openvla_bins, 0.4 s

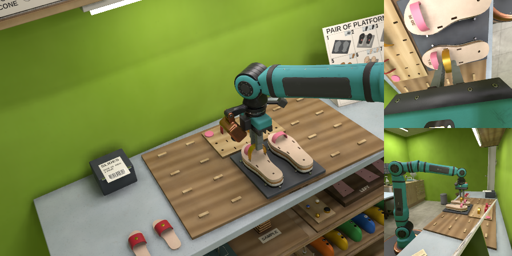R 200 49 1278, 13 80 58, 42 49 -77, 17. Camera 1746, -13 -80 -58

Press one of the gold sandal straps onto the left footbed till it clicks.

130 136 134 128 128 128 0
